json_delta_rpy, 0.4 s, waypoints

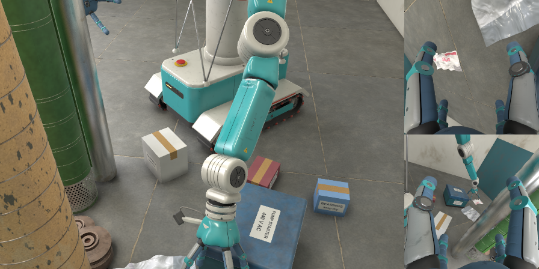R 422 -121 460, -3 100 -7, 97 1 -24, 126, tips 0 -73 123, 72 0 123, 0 72 123, -72 0 123. L 569 648 168, 39 37 -84, -15 -88 -46, 126, tips 0 73 123, 73 0 123, 0 -73 123, -73 0 123. Camera 824 950 840, -47 -63 -61, -80 60 0

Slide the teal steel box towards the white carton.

{"right": {"position": {"x": -0.2, "y": 0.0, "z": 0.2}, "rotation": {"roll": 0.0, "pitch": -0.1, "yaw": 0.0}}, "left": {"position": {"x": -24.3, "y": -17.9, "z": -10.2}, "rotation": {"roll": 0.4, "pitch": 0.3, "yaw": -2.1}, "thumb": {"thumb_x": 0.0, "thumb_y": 0.1, "thumb_z": -0.2}, "index": {"index_x": -0.3, "index_y": 0.0, "index_z": 0.1}, "middle": {"middle_x": 0.0, "middle_y": 0.1, "middle_z": 0.1}, "ring": {"ring_x": -0.6, "ring_y": 0.0, "ring_z": -0.5}}}
